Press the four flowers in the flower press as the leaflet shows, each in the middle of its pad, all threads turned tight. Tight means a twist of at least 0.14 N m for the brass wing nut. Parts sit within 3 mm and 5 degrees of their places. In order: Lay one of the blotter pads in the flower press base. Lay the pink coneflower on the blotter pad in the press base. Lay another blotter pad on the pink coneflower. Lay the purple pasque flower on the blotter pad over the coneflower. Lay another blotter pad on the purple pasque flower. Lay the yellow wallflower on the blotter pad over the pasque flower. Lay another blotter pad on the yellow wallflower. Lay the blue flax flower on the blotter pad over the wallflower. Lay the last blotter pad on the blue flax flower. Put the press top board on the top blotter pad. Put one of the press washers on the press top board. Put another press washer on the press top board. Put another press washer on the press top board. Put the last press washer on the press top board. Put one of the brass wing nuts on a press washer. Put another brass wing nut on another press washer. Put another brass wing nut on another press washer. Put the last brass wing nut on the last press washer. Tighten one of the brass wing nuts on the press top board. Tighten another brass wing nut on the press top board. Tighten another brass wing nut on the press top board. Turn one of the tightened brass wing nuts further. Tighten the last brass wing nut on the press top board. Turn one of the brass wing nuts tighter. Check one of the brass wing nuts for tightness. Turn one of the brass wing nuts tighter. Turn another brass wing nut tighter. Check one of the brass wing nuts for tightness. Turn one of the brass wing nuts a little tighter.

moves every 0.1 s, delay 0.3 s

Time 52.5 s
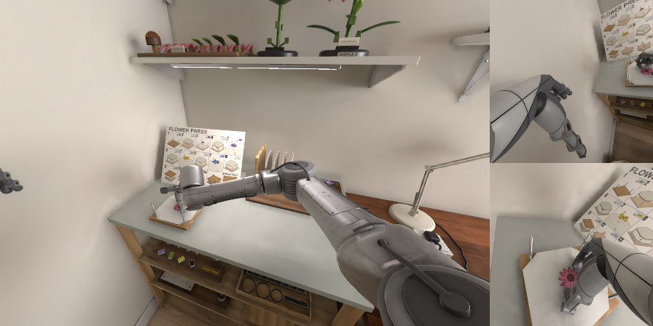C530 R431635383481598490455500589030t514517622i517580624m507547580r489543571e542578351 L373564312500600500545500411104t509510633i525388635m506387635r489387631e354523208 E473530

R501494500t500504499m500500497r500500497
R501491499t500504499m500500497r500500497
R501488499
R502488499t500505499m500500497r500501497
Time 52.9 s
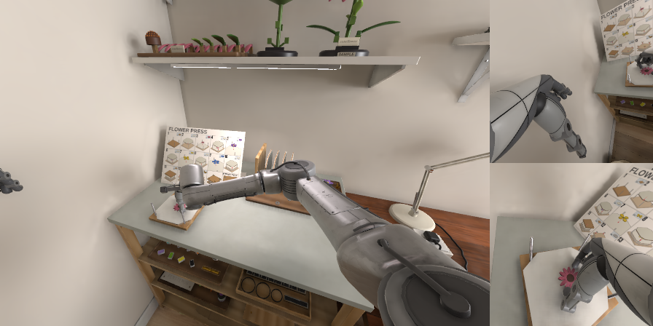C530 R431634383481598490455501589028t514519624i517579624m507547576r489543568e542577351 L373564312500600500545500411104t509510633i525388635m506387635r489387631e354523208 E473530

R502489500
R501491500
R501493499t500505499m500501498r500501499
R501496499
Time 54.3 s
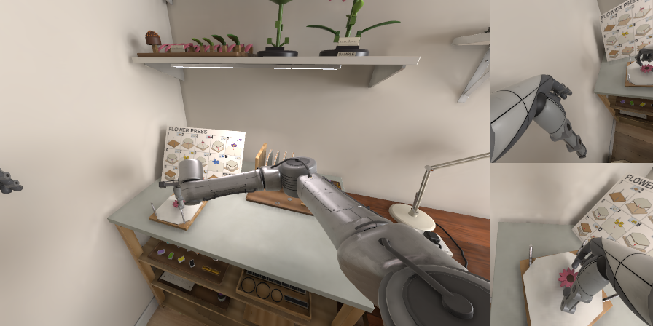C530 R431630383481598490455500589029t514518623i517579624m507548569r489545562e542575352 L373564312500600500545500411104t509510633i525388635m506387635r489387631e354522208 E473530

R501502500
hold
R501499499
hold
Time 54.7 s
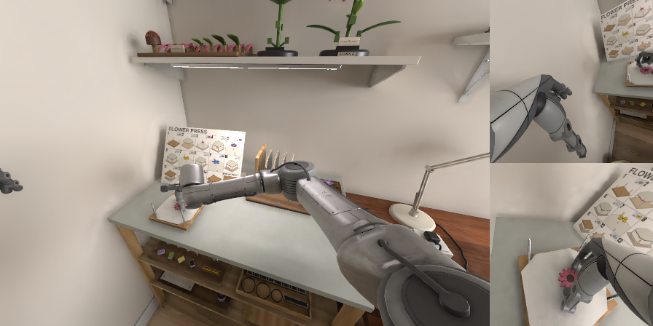C530 R431634383481598490455500589029t514518623i517579624m507548569r489545562e542578351 L373564312500600500545500411104t509510633i525388635m506387635r489387631e354522207 E473530

hold
hold
R502499499
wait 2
R501499499
hold
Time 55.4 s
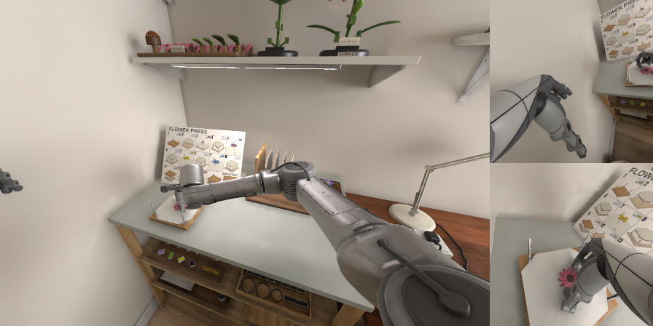C530 R431634383481598490455500589029t514518623i517579624m507548569r489545562e542578351 L373564312500600500545500411104t509510633i525388635m506387635r489387631e354522207 E473530

Rt500504499i501496499
R501498499t500501500i500499500
Rt500500501i500501500
R501497500t500499501
R502496500t500498502i500502500
R502494500t499496503i499506502m500499504r500499503e499494501
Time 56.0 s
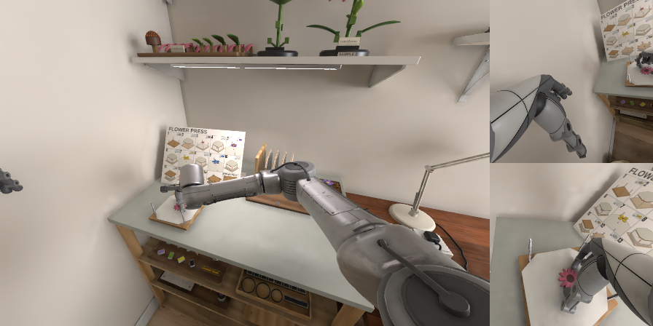C530 R431634383481598490455500589029t514518623i517579624m507548569r489545562e542578351 L373564312500600500545500411104t509510633i525388635m506387635r489387631e354522207 E473530

R501491499i499506503m500500506r500499506
R501484499m500499508r500499506
R502476499t500501499i500502501m500500506r500499505
R502467500m500500504r500499504
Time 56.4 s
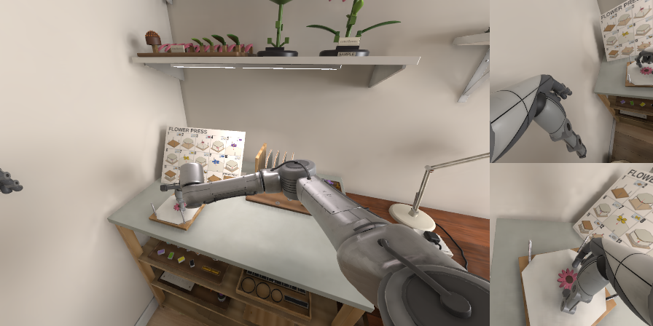C530 R431632383481598490455500589033t514515626i516583625m507547571r489545564e542577351 L373564312500600500545500411104t509510633i525388635m506387635r489387631e354523207 E473530

R501463500m500500502
R501468499e497479503
R501476499m500500501
R501487499
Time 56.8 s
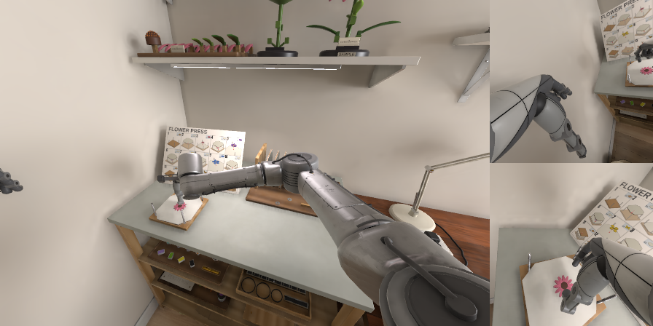C530 R431622383480598490455500589034t514516626i516586627m507547579r489543570e542571352 L373564312500600500545500411104t509510633i525388635m506387635r489387631e354523207 E473530

hold
hold
hold
hold
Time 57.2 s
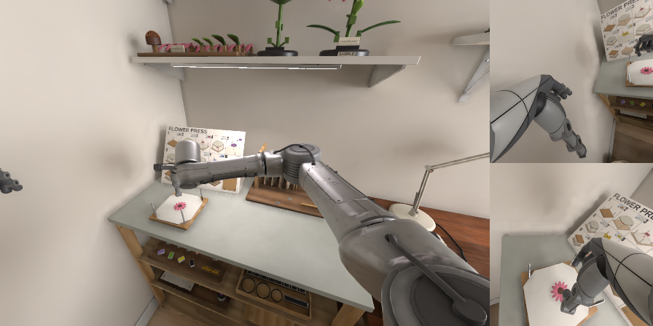C530 R431613383481598490455500589035t514516625i516586627m507547580r489543571e543564354 L373564312500600500545500411104t509510633i525388635m506387635r489387631e354522208 E473530

Rt500499500i500501501m500500501
Rt499495505i502507506m499501513
Rt497486508i504517509m498515537
R502499500t496480508i508522507m499539550
Rt496480503i506517502m501561540
Ri506508499m502551518
Rm502529503
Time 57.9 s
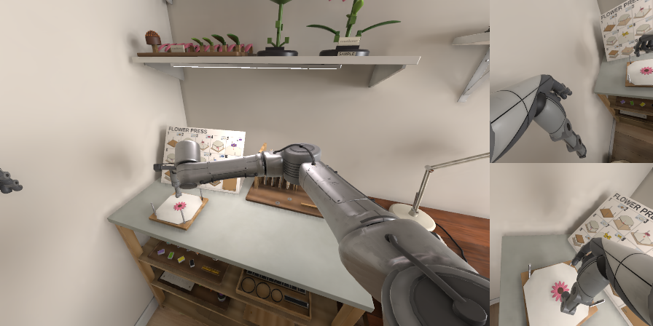C530 R431613383481598490455500589046t512510630i518595633m506548596r489543571e542564353 L373564312500600500545500411104t509510633i525388635m506387635r489387631e354522207 E473530

Rm501510500
Rm500503500
R504497500501499500500t501505501i500500499m500495500
R508493502502498502500t501509501i500497500m500491500
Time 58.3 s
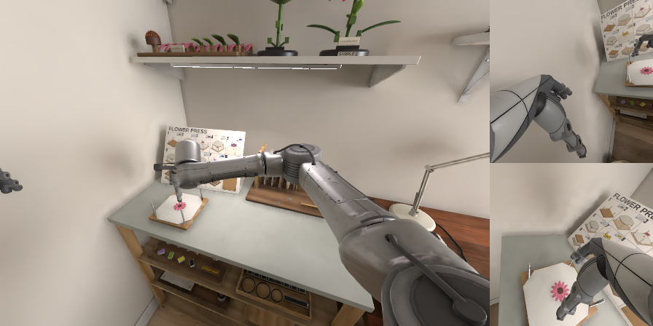C530 R431613383481598490455500589103t509490633i525610636m507609635r489543571e543564353 L373564312500600500545500411104t509510633i525388635m506387635r489387631e354522207 E473530

R516487506504497505500t502511501i500494499m500489500
R527480510507495508500t502510500i500496498m500489500
R537475513509494510500t502509500m500489500
R543471515510493511500t502509500i500497499m500489500
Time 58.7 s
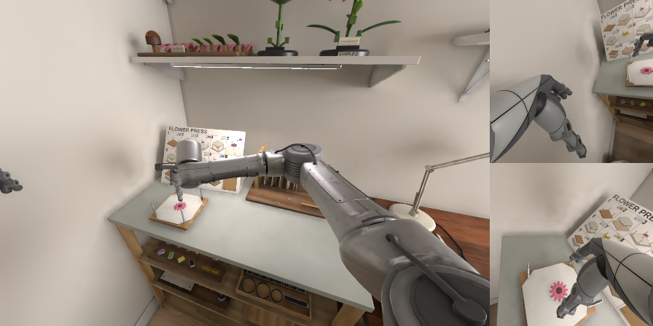C530 R432612384480598491454499589095t509495634i525605637m507607636r489543571e545564354 L373564312500600500545500411104t509510633i525388635m506387635r489387631e355522207 E473530

R547471514511493512500t502510500i500493500m500489500e560498490
R550472513512494511500t502510500i500490500m500489500e560498486
R550473512511494510500t502509500i500489500m500489500e556498483
R550475512511495509500t502509500i500489500m500489500e553497480
